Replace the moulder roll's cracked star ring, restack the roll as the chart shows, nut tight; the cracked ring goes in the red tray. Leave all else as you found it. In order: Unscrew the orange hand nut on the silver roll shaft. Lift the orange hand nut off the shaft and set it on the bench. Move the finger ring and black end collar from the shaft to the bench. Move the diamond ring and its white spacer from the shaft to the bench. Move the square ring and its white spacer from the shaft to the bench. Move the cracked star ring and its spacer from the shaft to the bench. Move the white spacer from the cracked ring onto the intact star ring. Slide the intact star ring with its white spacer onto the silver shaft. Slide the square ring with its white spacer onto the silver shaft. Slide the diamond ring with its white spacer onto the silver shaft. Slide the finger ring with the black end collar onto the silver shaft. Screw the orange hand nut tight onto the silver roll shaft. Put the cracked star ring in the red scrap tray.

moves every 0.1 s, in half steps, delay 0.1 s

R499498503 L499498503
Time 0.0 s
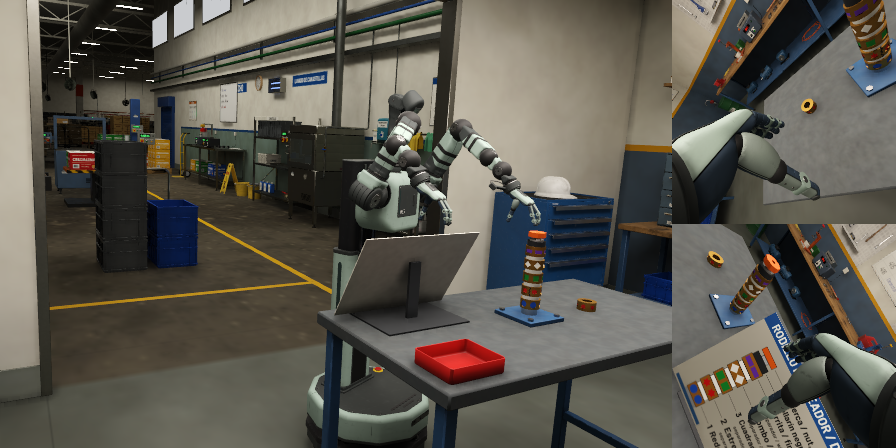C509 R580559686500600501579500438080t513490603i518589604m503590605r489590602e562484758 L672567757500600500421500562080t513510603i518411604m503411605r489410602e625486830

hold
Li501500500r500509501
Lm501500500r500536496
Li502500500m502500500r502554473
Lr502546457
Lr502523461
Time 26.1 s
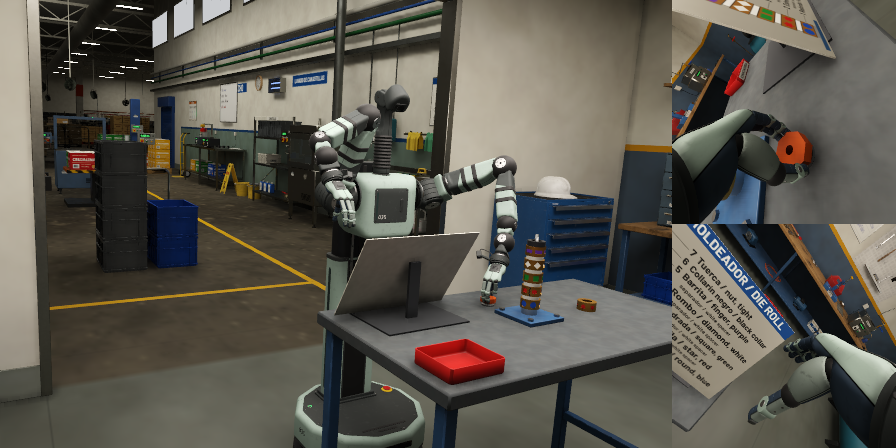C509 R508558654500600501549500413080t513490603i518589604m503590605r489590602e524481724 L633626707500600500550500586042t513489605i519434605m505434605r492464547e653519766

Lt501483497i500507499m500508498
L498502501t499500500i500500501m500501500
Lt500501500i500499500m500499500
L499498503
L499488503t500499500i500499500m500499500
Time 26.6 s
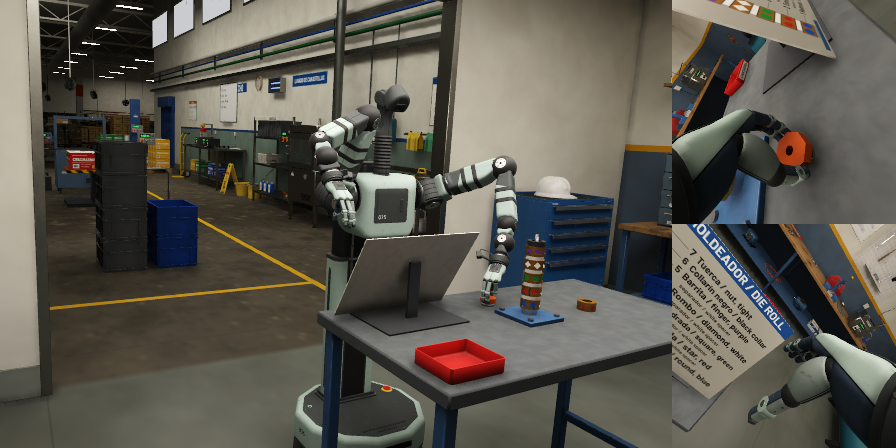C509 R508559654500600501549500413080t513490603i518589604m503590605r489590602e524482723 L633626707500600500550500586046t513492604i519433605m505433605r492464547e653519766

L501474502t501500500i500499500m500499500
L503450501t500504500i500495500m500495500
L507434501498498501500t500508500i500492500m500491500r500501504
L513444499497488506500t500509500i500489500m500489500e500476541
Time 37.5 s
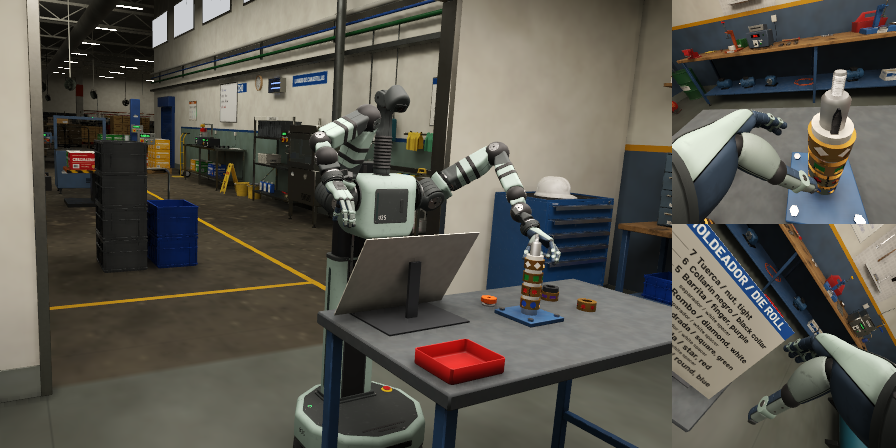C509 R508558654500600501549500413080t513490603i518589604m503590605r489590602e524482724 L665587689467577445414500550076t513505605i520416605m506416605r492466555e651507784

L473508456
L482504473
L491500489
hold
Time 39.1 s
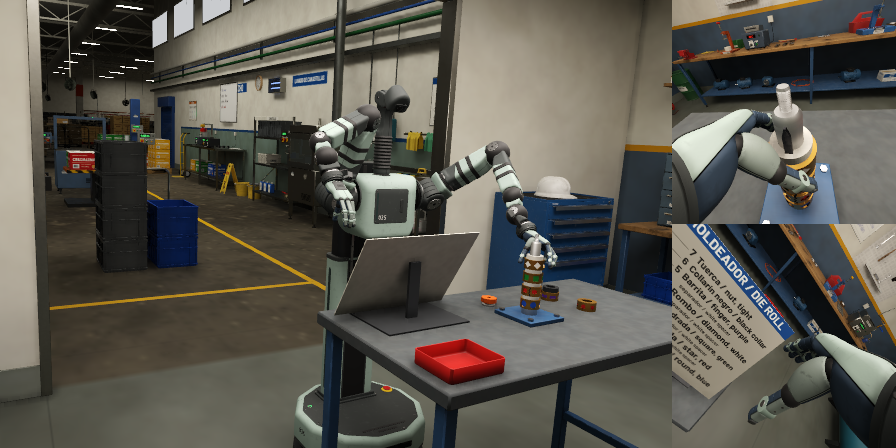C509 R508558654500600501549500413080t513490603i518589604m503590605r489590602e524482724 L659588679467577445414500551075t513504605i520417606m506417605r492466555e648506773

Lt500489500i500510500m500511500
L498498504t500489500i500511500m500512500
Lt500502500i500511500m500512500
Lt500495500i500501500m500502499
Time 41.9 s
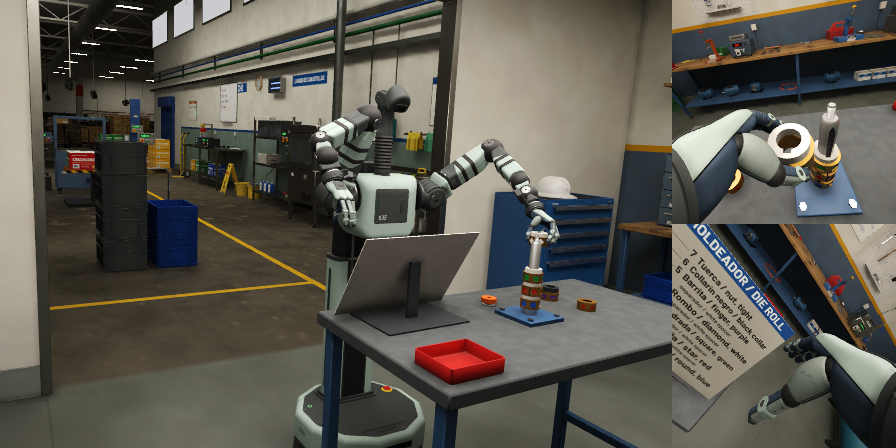C509 R509558654500600501549500413080t513490603i518589604m503590605r489590602e524482724 L666575699459577451424500565052t512493605i520429605m505428605r492464547e650506800

L481588556500516500500
L481588556500516500500
L481588556500514500500
L481588556500514500500
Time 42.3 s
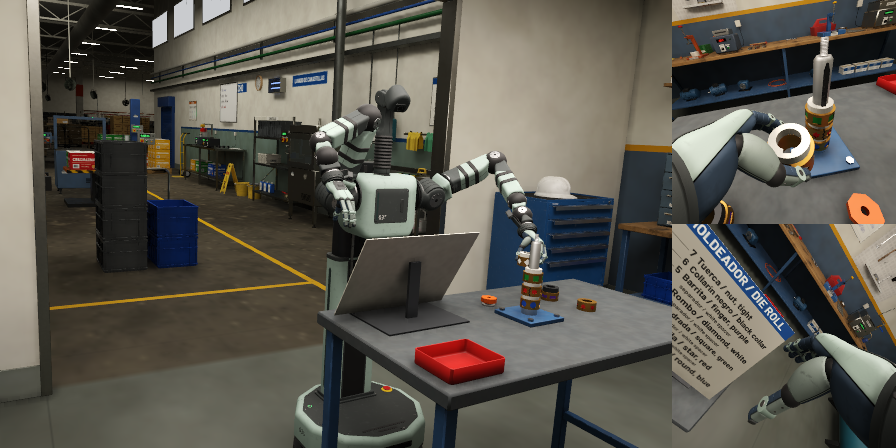C509 R509558654500600501549500413080t513490603i518589604m503590605r489590602e524482724 L663594710453577456431500573052t512493605i520429605m505428605r492464547e656518807

L482586554500516500500
L488586539500512500500
L491584526
L495570512500502500500
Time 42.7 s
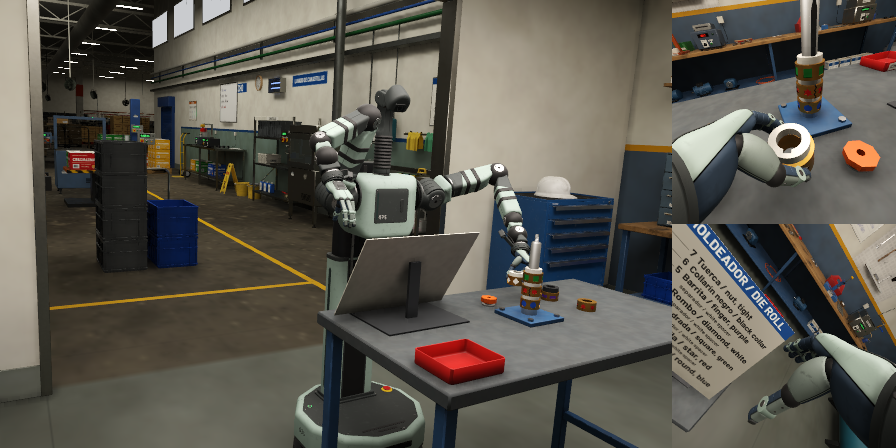C509 R508558654500600501549500413080t513490603i518589604m503590605r489590602e524482723 L660614721449576461439500579052t512493605i520429605m505428605r492464547e660530811

L496552505
L498534501
L498520501
L498508501e502512499
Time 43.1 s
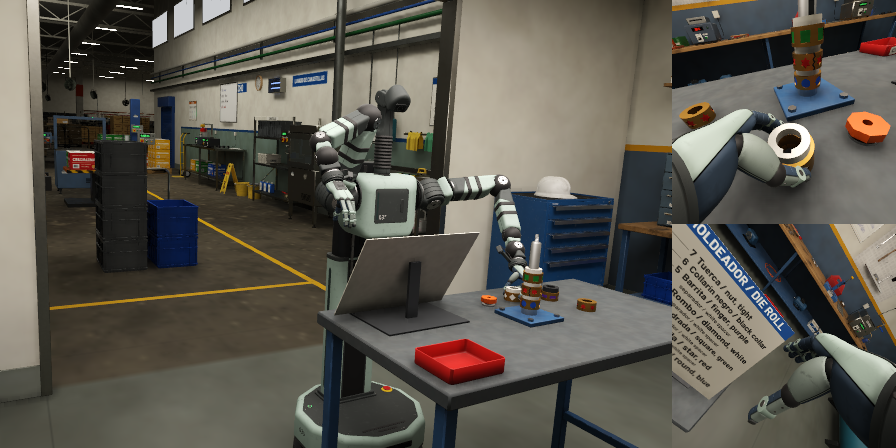C509 R509558654500600501549500413080t513490603i518589604m503590605r489590602e524482723 L659627722448576461440500580052t512493605i520429605m505428605r492464547e663540808

L497502502
hold
hold
Lt501483498i499508499m500508499
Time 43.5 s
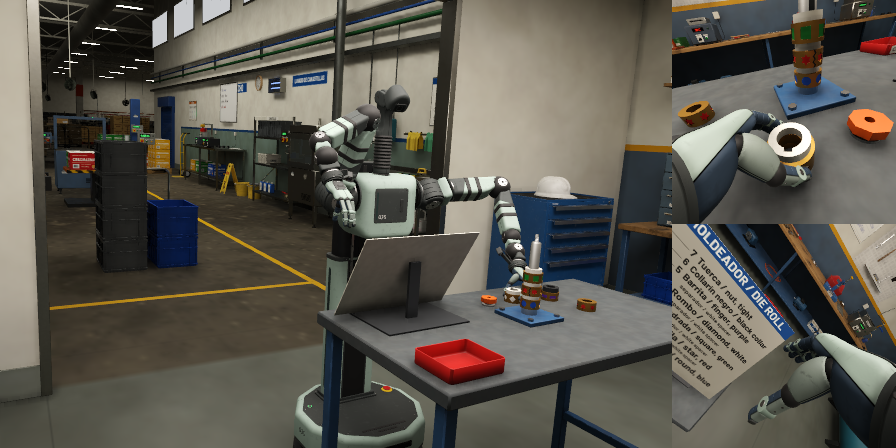C509 R508558654500600501549500413080t513490603i518589604m503590605r489590602e524482723 L660628722448576461440500580052t513494605i520429605m505429605r492464547e663541809

Lt500499500i500499500m500500501
Lt500501500m500499500
Li500499500
Li500499500m500499499
L497496502t500501500i500499500m500499500
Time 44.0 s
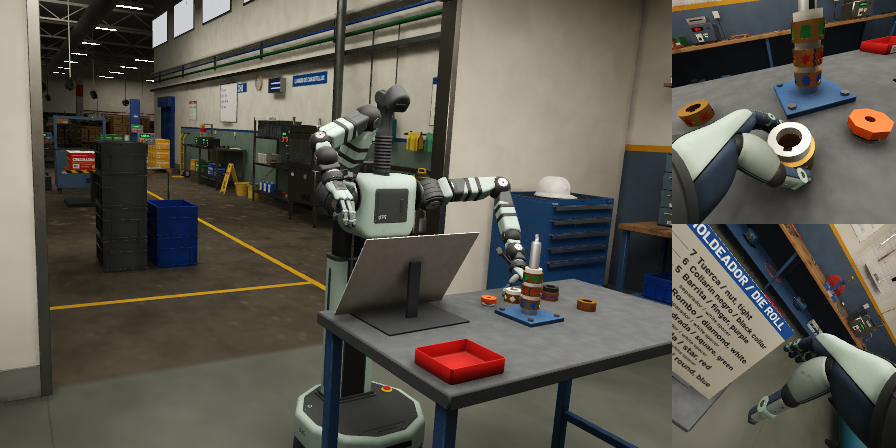C509 R508559654500600501549500413080t513490603i518589604m503590605r489590602e524482723 L659628722448576461440500580056t513496605i520428605m505427605r492464547e663541809

L499488503t500504500i500495500m500495500
L502476503t500508499i500492500m500491500r500501504
L504456500t500509500i500491500m500489500
L507438489500498500500i500493500m500493500r500500505
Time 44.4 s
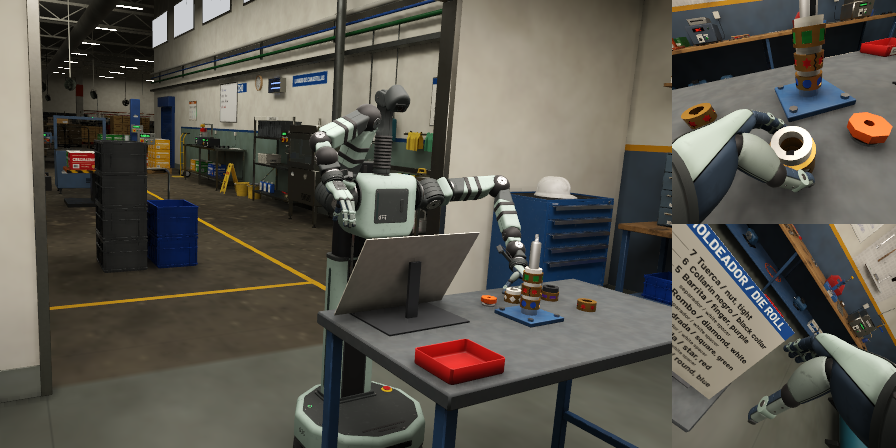C509 R508558654500600501549500413080t513490603i518589604m503590605r489590602e524482723 L660625723448576461440500580068t513501604i520421606m505420605r492465549e662540810

L508434466500488500500t500503500m500498500r500501505
L505438444502476499500
L505438428502472499500t500499500r500501503
L507438420500472500500
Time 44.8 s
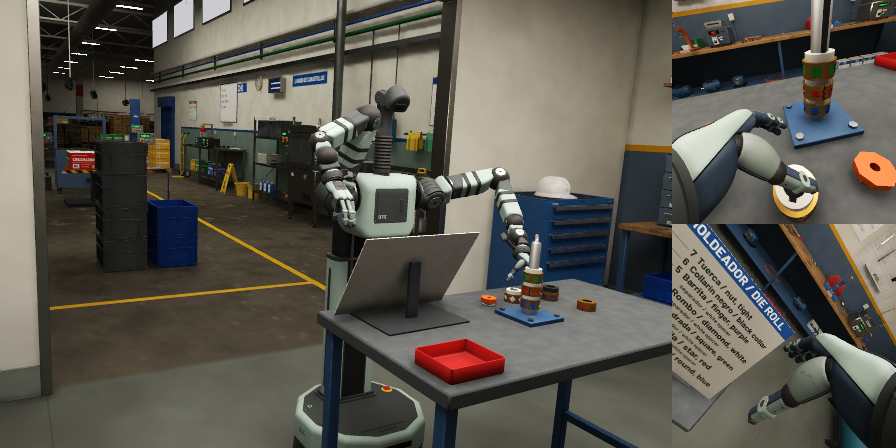C509 R508558654500600501549500413080t513490603i518589604m503590605r489590602e524482723 L662612714453577456431500572077t513506604i520416605m505416605r492466554e661532809

L508436417500470500500
L506438416499470498500
L499450420499474498500
L489466424500480500500
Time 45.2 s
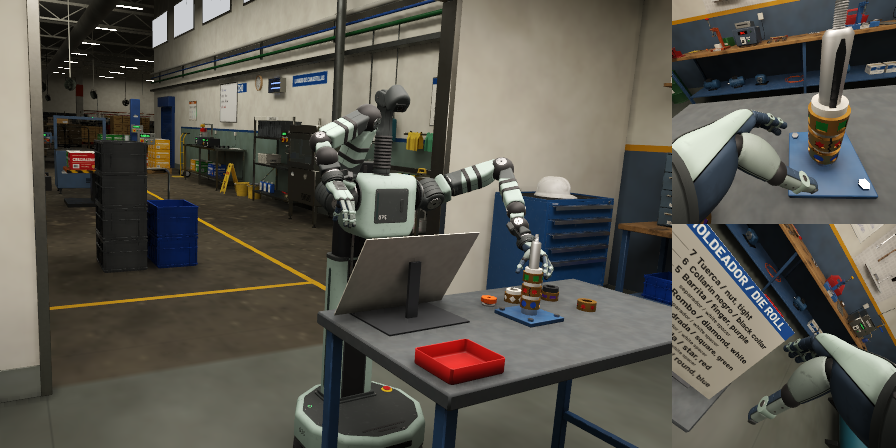C509 R509558654500600501549500413080t513490603i518589604m503590605r489590602e524482724 L664599696464577447418500557076t513505604i520416605m505416605r492466555e659522795

L478486429500488500500
L472500438
L475506456
L482506473
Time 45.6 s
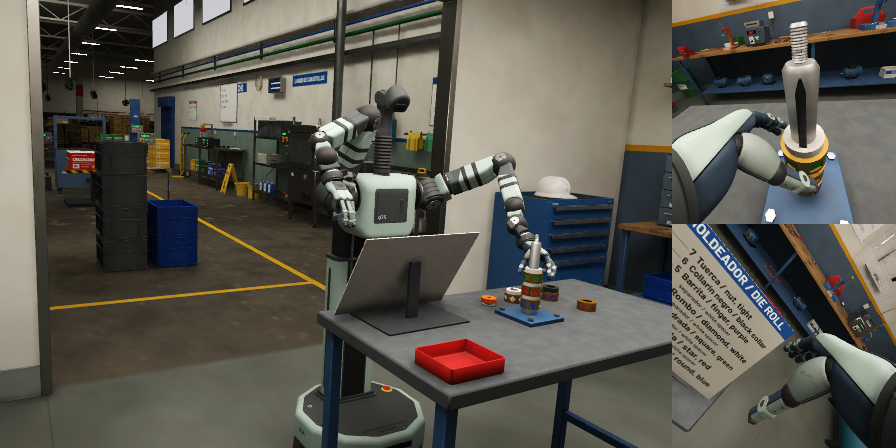C509 R508559654500600501549500413080t513490603i518589604m503590605r489590602e524482724 L660598680467577445414500550076t513505604i520416605m505416605r492466555e655517775

L490502490
hold
hold
hold
Lt500498500i500501500m500502500
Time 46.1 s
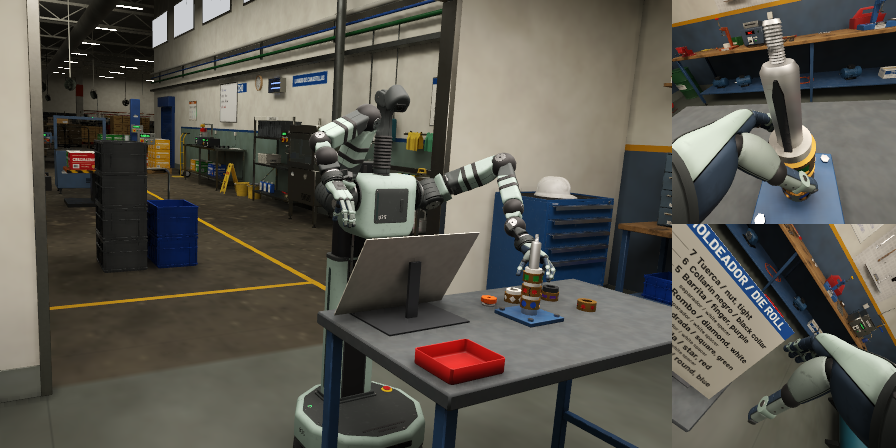C509 R508558654500600501549500413080t513490603i518589604m503590605r489590602e524482724 L658598679467577445414500551076t513505604i520416605m505416605r492466555e655517773

L497498499t500494500i500505500m500506500
L498500501t500491500i500508500m500509500
Lt499489500i500510500m500511500
Lt499489500i500511500m500511500
Lt500493500i500511500m500511500
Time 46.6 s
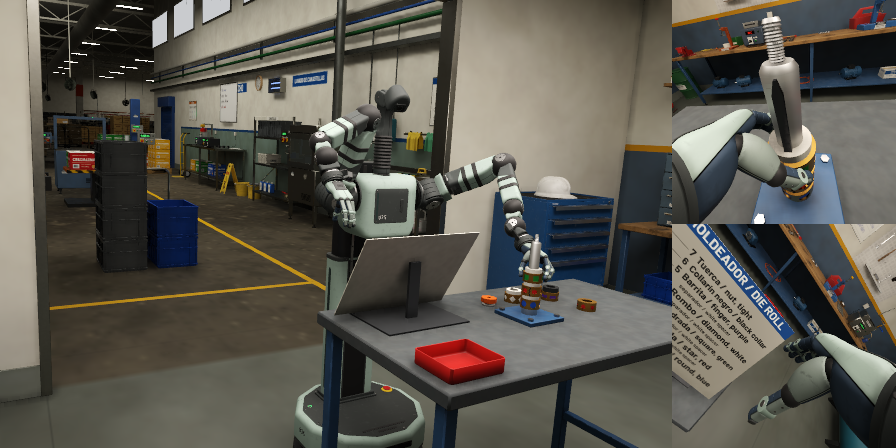C509 R508558654500600501549500413080t513490603i518589604m503590605r489590602e524482724 L658598679467577445414500551058t513496605i520425606m505426605r492466555e655517773

Lt500499500i500503500m501500500
Lt501487500i499503500m500505499r500500499
Lt501473497i498508499m500510498r500500497
Lt502465494i498513499m499515497
hold
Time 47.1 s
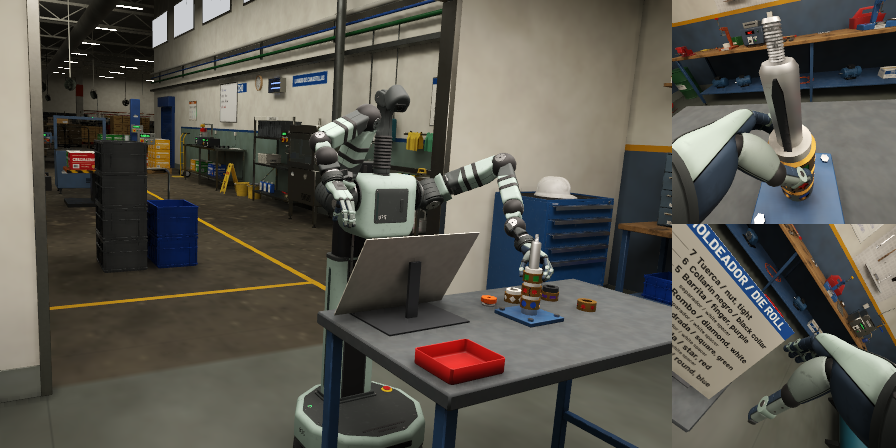C509 R508558654500600501549500413080t513490603i518589604m503590605r489590602e524482724 L658598679467577445414500551053t513494605i520429606m505428605r492466554e655517773

L500496500t502467493i499515498m500517496r500500498
L500488500r500500498
L498474501r500500498
L498446501
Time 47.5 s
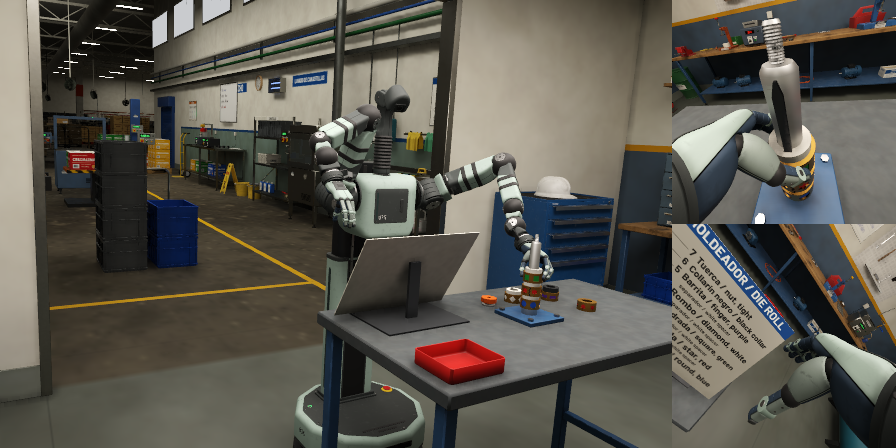C509 R508559654500600501549500413080t513490603i518589604m503590605r489590602e524482724 L658598679467577445414499551052t512493605i520429605m505429605r492466551e654517773

L499422503497500499500r500500498
L499410503
L499406503t505466492r500500498
L499402503e482466529
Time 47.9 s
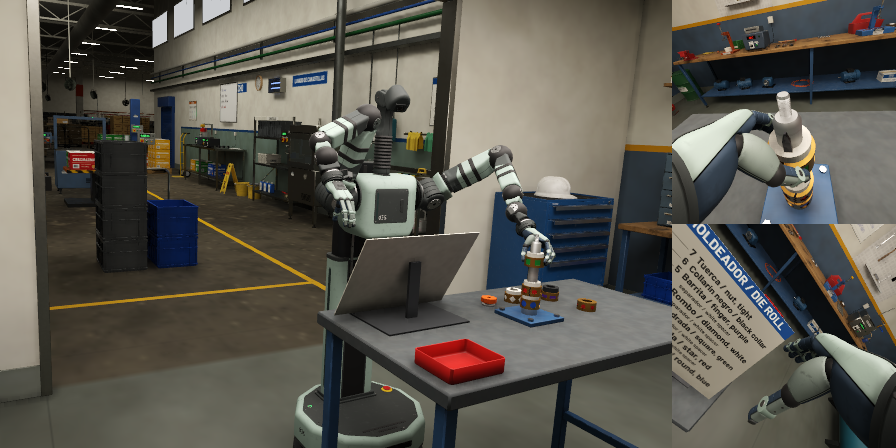C509 R508558654500600501549500413080t513490603i518589604m503590605r489590602e524482724 L658583679468577445414500551052t511494605i520429605m505429605r492466549e652510778

L499402503
L499406503t504467493r500499499
L499408503
L502418503
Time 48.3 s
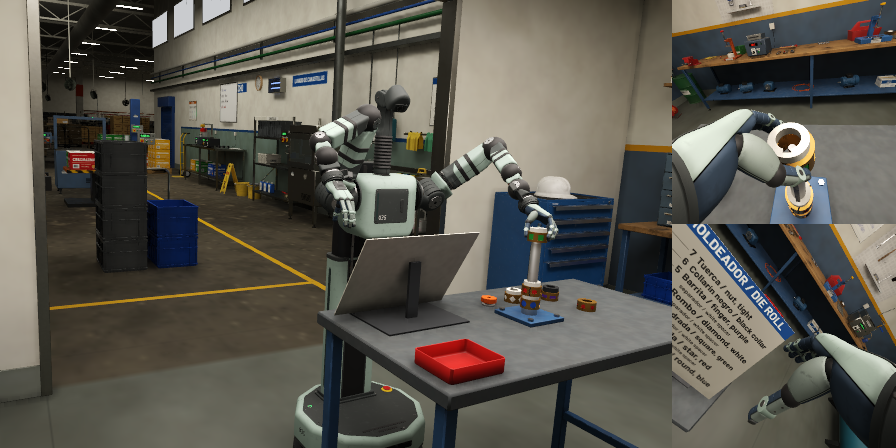C509 R508558654500600501549500413080t513490603i518589604m503590605r489590602e524482724 L659562679468577444414500550052t512493605i520429605m505429605r492465548e646501785

L509432504
L520466514r500499499
L530500529
L547534542
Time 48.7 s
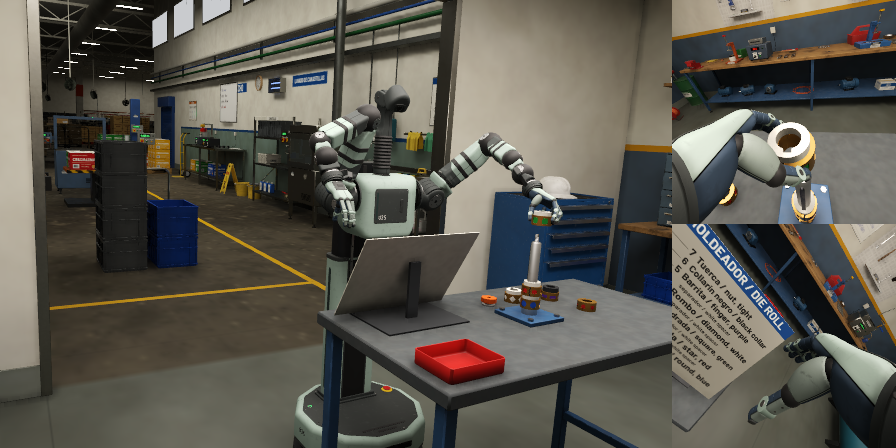C509 R508559654500600501549500413080t513490603i518589604m503590605r489590602e524482724 L662554681468577445414500550052t513493605i520429605m505429605r492465547e645499788

L557554544
L560574526
L558582504
L555588487
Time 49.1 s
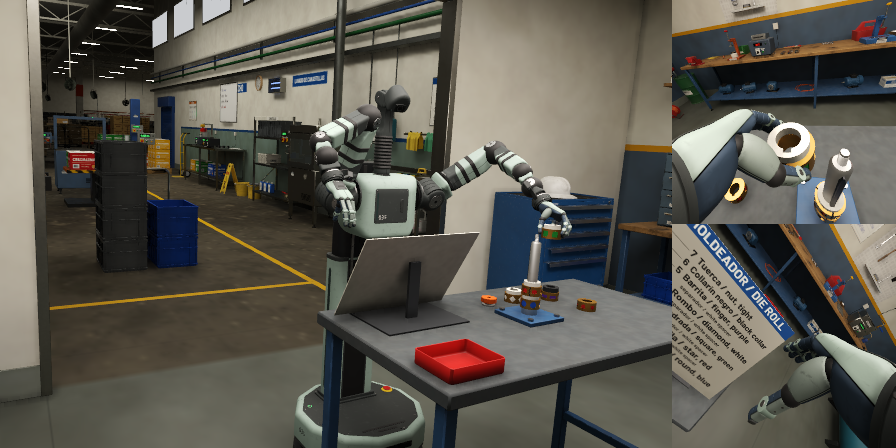C509 R509558654500600501549500413080t513490603i518589604m503590605r489590602e524482724 L674567687467577444414500551052t513493605i520429605m505429605r492464547e651506793

L553588484
L553586484
L553584484
L553586484
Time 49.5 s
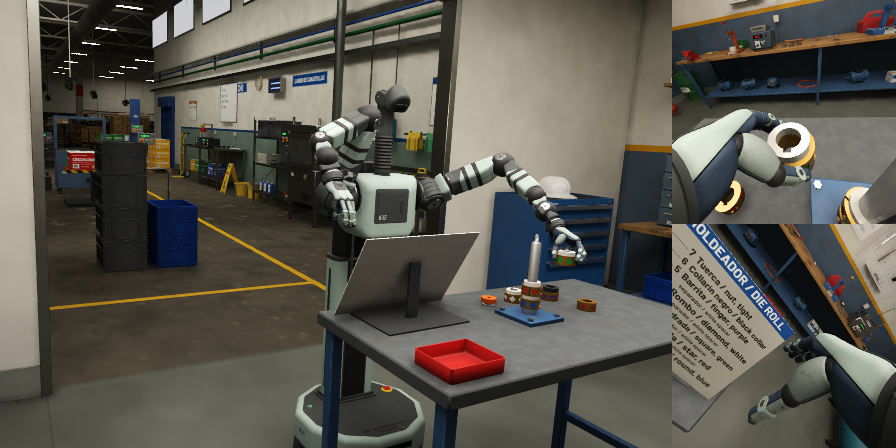C509 R509558654500600501549500413080t513490603i518589604m503590605r489590602e524482724 L688589683467577445414500551052t513493605i520429605m505429605r492464547e658520782

L550588483
L550586483
L547584482
L537586488
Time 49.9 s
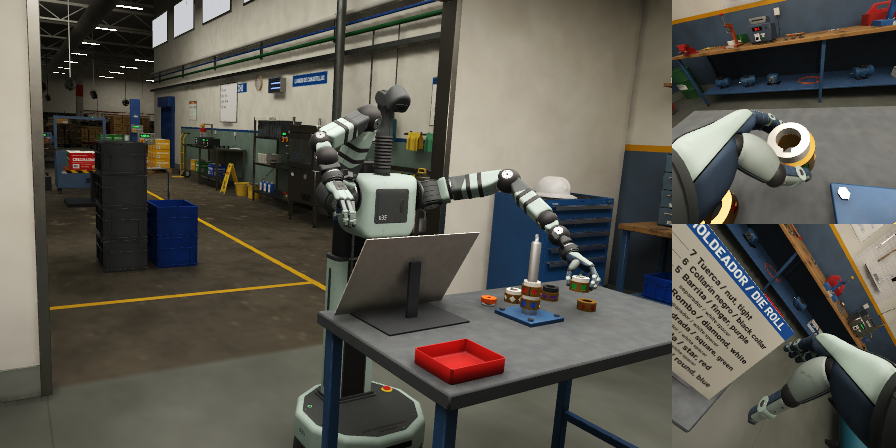C509 R509558654500600501549500413080t513490603i518589604m503590605r489590602e524482724 L698607680467577445414500551052t513493605i520429605m505429605r492464547e660531773

L523582492
L507570496
L500552500
L496532500
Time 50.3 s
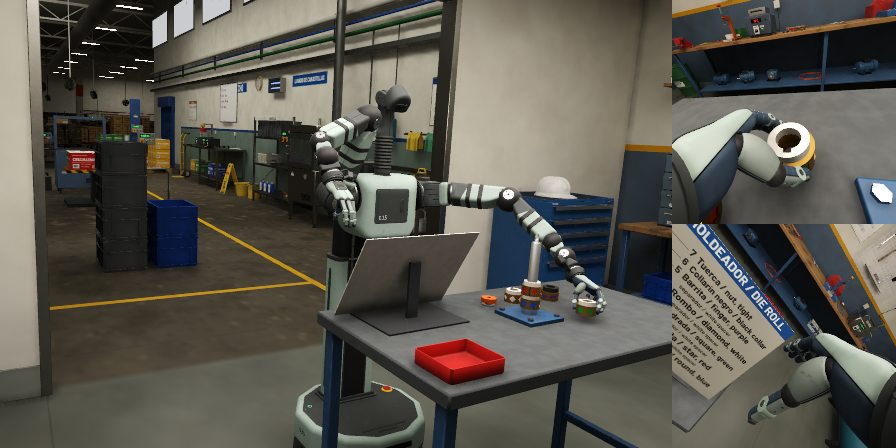C509 R509558654500600501549500413080t513490603i518589604m503590605r489590602e524482724 L702624678467577445414500551052t513493605i520429605m505429605r492464547e660547765

L497518502
L497508502
hold
hold
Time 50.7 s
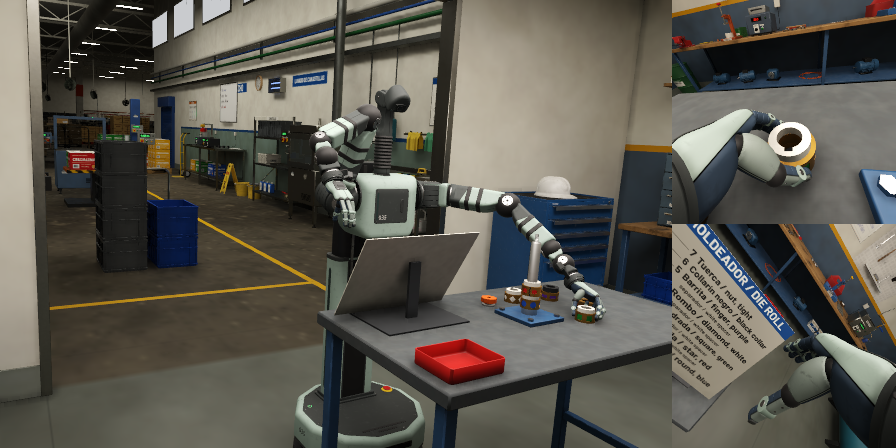C509 R508558654500600501549500413080t513490603i518589604m503590605r489590602e524482724 L702628678468576444414500550052t513493605i520429605m505429605r492464547e659553763

hold
Lt501483499i499508500m500508499
Lt499500500i499500500m500501500
L496498500t500501500i500499500m500499500
hold
Lt501500500i500499500m500499500
L498496501t500501500i500499500
L499486503t500505500i500495500m500496500
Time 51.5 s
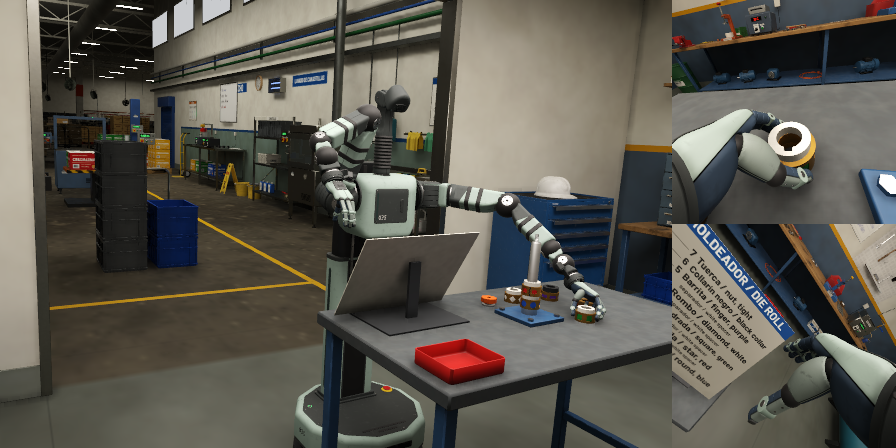C509 R508558654500600501549500413080t513490603i518589604m503590605r489590602e524482724 L702628678468576444414500550057t514496605i520427605m505426605r492464547e659553763

L498474505t499508499i500492500m500491500r500501504
L500454509t499509499i500490500m500489500r500501505
L499440514t500506500r500500506
L489436518t500503500m500497500r500501505
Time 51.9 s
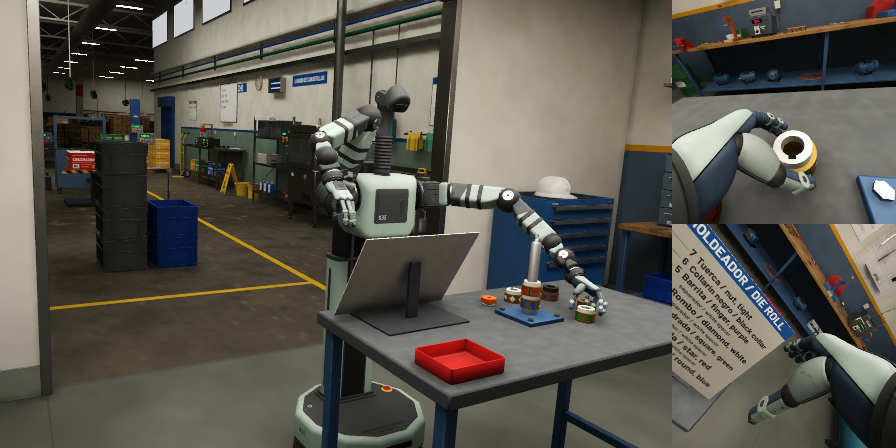C509 R508558654500600501549500413080t513490603i518589604m503590605r489590602e524482724 L703622679468576444414500550074t513504604i520417605m505417605r492465550e660548765

L474446524i499500500r500501504
L455466539m500501500
L440484552e510462566
L422490553e507468569
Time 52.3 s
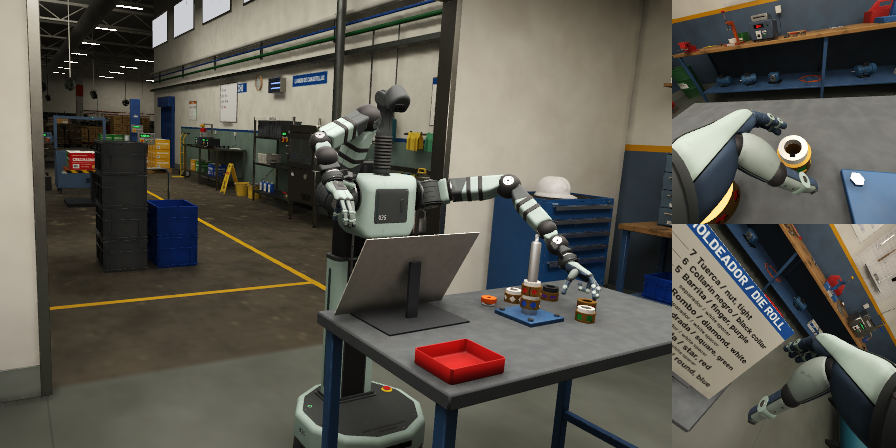C509 R508559654500600501549500413080t513490603i518589604m503590605r489590602e524482724 L696613685468577444414500550077t513505604i520416605m505416605r492466555e661536773

L410484544e501466559
L402478521
L398474498
L404478476
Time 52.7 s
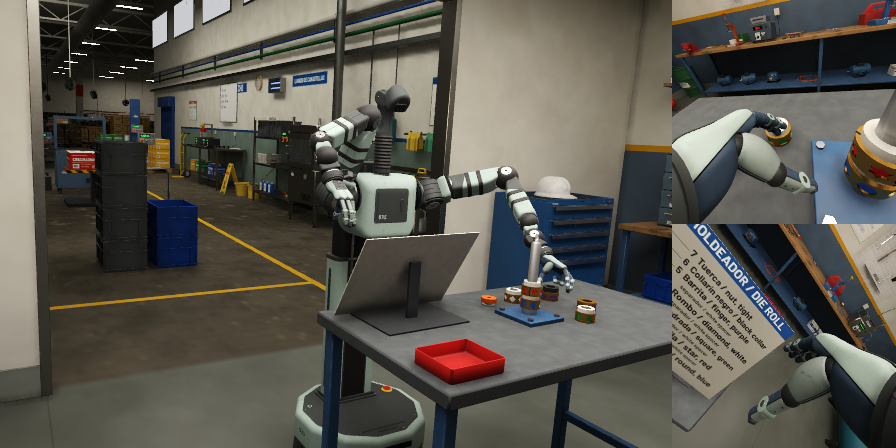C509 R508558654500600501549500413080t513490603i518589604m503590605r489590602e524481724 L678609692468576444413501550076t513505604i520416605m505416605r492466555e662529786

L417486462
L434498452
L449506451
L468508460
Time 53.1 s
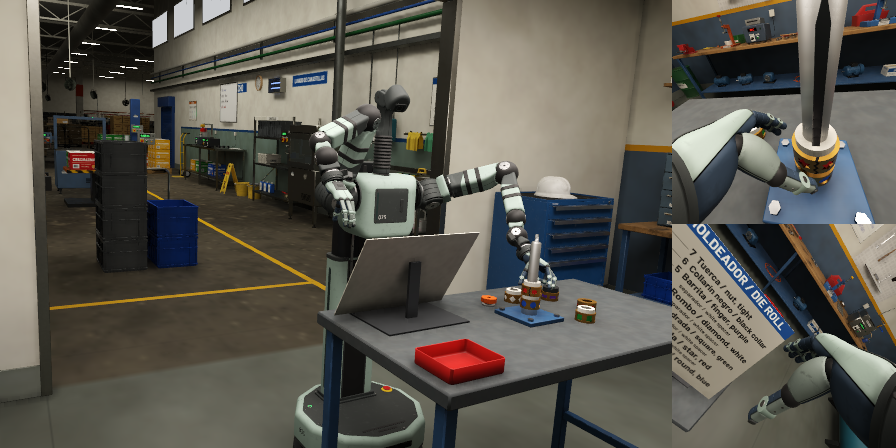C509 R508559654500600501549500413080t513490603i518589604m503590605r489590602e524482723 L662607684468577444414500550076t513505604i519416605m505416605r492466555e659525779

L481506474
L490502490
L496498498
hold
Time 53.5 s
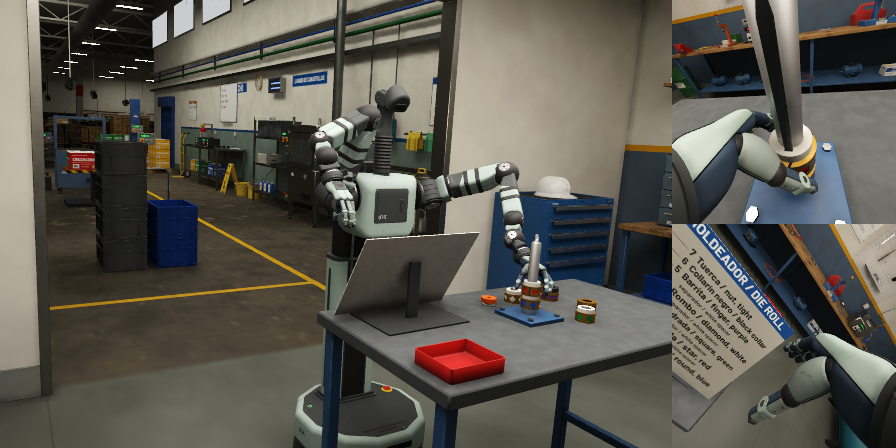C509 R508559654500600501549500413080t513490603i518589604m503590605r489590602e524482724 L658609679468577444414500550076t513505604i519416605m505416605r492466555e657525771

hold
Lt500497500i500501500m500502500
L497498499t500493500i500505500m500505500
L497498499t500490500i500508500m500509500
L497498499t500489500i500510500m500511500
Lt500489500i500511500m500511500
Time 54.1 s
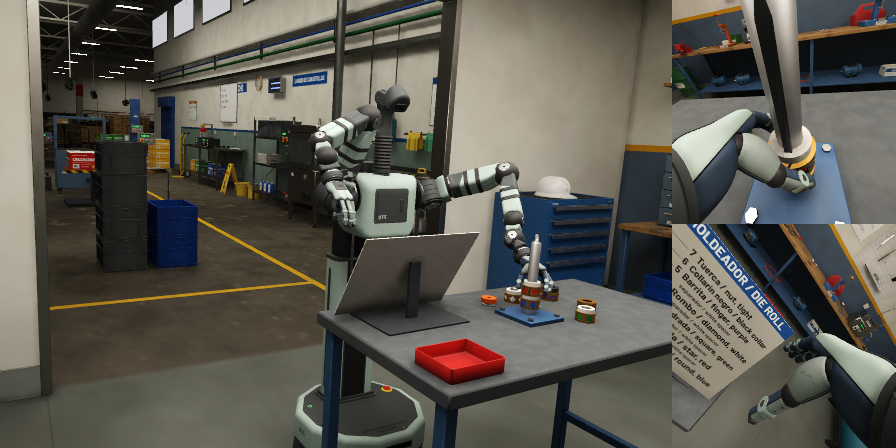C509 R508558654500600501549500413080t513490603i518589604m503590605r489590602e524482724 L658609679468577444414500550066t513499604i519421606m505421605r492466555e657525771

Lt500499500i500511500m500511500
Lt500493500i500501500m500502500
Lt501480499i500504500m500506499r500500498
Lt502466495i499509499m500511497
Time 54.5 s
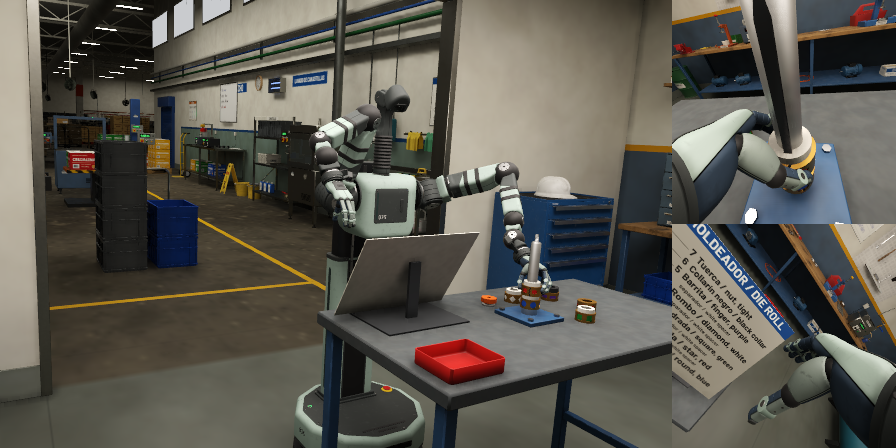C509 R508558654500600501549500413080t513490603i518589604m503590605r489590602e524482724 L659609679468577444414500550055t513497604i520430606m505429606r492466555e657525771

L498498501t502464493i499513499m500514497r500500497
Li499515498m500517496
Lr500500498
L500488500r500500498
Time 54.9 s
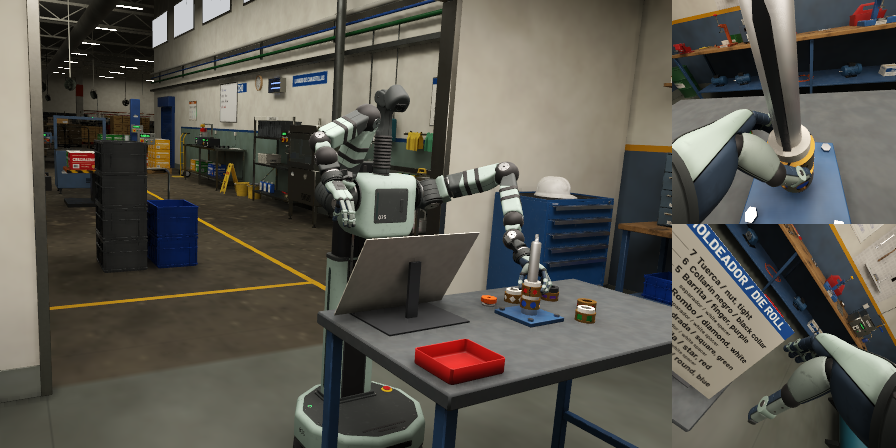C509 R508558654500600501549500413080t513490603i518589604m503590605r489590602e524482724 L658609679467577445414500551052t513493605i520429605m505428605r492466552e657525771

L500474500t503466492r500500498
L499448498
L500424500r500500498
L498408501
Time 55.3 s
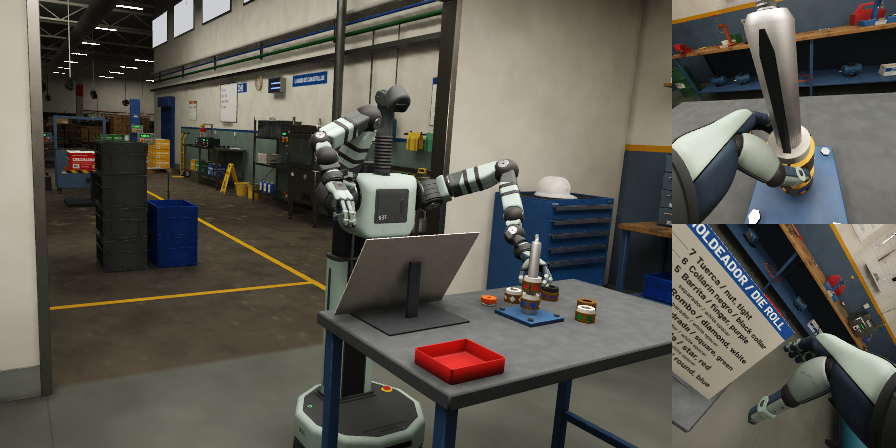C509 R509559654500600501549501413080t513490603i518589604m503590605r489590602e524482724 L658603679467577445414499551052t512493605i520429605m505428605r492466550e657522772

L500404500
L500402500r500499498e485460531
L498402501
L498402501
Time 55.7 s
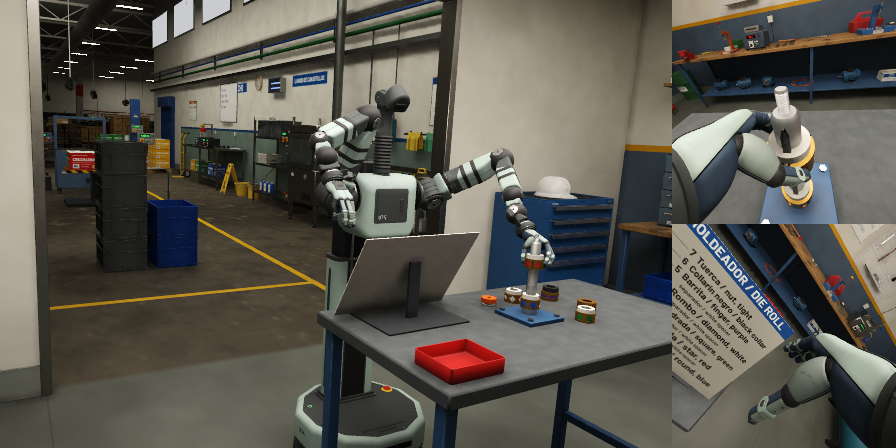C509 R508559654500600501549500413080t513490603i518589604m503590605r489590602e524482724 L658585679467577445414500551052t512493605i520429605m505428605r492466548e654513778

L498404501
L498404501t505466492r499499500
L498404501
L501410502
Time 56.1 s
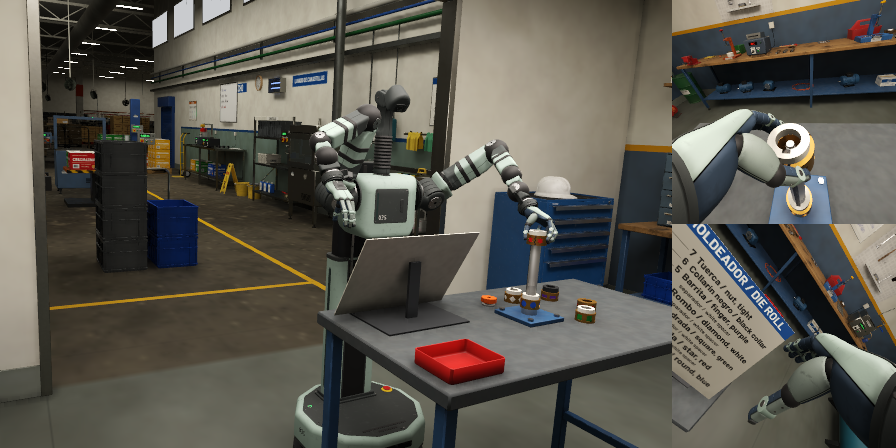C509 R508558654500600501549500413080t513490603i518589604m503590605r489590602e524482724 L658566679468577445414500550052t512493605i520429605m505428605r491465547e650505784

L505426504
L517456506
L531488503
L553522500
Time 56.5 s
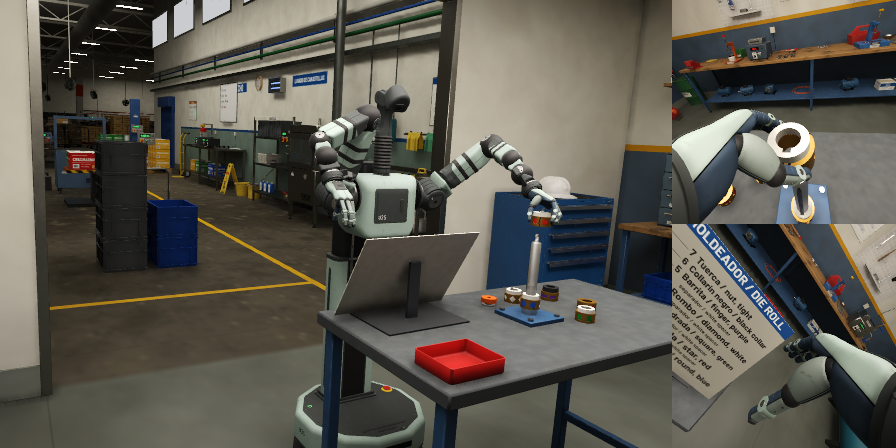C509 R508558654500600501549500413080t513490603i518589604m503590605r489590602e524482724 L661554679468577445414500551052t513493605i520429605m505428605r491464547e646500787

L564548500
L559570515
L544582533
L530588545
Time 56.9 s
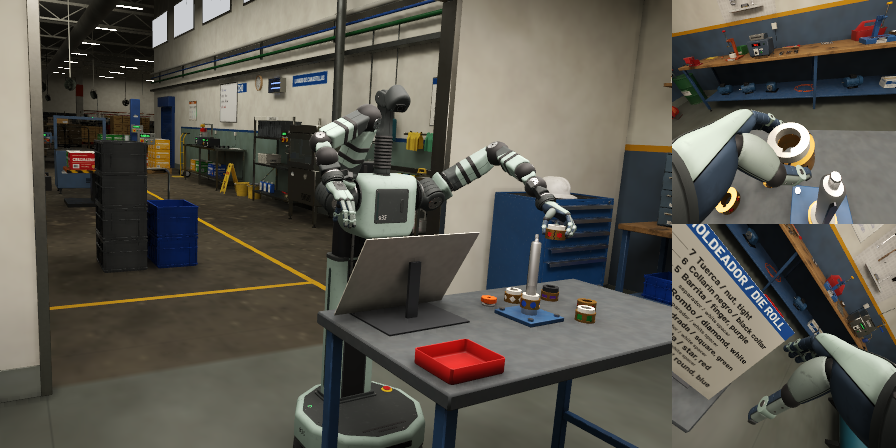C509 R509559654500600501549501413080t513490603i518589604m503590605r489590602e524482724 L674566680467577445414500551052t513493605i520429605m505428605r491464547e651507786

L524590551
L523590549
L523592549e527558524
L522592547e524560523
